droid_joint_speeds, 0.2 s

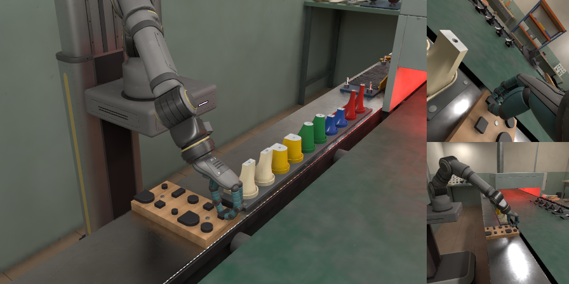R joints 50 50 20 81 22 23 -59, 550 -271 792, 0 0 -100, 100 1 0, 8, tips 13 29 104, 20 50 105, 5 50 105. Torso joints 483. Base. Camera 966 -828 1277, -56 70 -44, 78 62 0

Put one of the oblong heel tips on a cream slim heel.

[-0.04, -0.24, -0.05, 0.03, -0.01, 0.18, 0.13, 1.00, 0.000, 0.000, 0.000, 0.000, 0.000, 0.000, 0.000, 0.000, 0.000, 0.000, 0.000, 0.000, 0.00]
